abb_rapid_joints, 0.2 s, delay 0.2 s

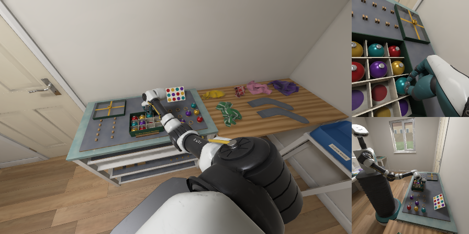R joints 38 13 60 28 -66 -29, 625 -307 78, 0 0 -100, 94 35 0, 0, tips 15 36 124, 16 57 125, 7 46 63, -10 43 56, -22 42 51. Torso joints 447. Base. Head -42 49. Camera 51 -57 717, 49 -44 -75, -67 -74 0
MoveAbsJ [38.4,13.0,60.0,27.7,-65.9,-29.2], vmax, fine, tool0;
g_MoveTo 0.2;
Set_thumb [14.8,36.3,124.3];
Set_index [15.9,57.4,125.4];
Set_middle [6.9,45.5,62.9];
Set_ring [-10.0,43.2,55.7];
Set_little [-21.9,41.7,50.7];
Set_torso [447.4];
Set_base [0.0,0.0,0.0];
Set_head [-41.9,48.8];

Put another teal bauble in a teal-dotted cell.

MoveAbsJ [38.5,13.0,59.0,27.7,-65.1,-29.6], vmax, fine, tool0;
g_MoveTo 0.0;
Set_thumb [15.9,42.3,122.2];
Set_index [16.9,50.4,123.4];
Set_middle [6.8,44.7,63.6];
Set_ring [-10.4,42.6,55.8];
Set_little [-21.5,41.7,50.7];
Set_base [0.1,0.0,0.0];
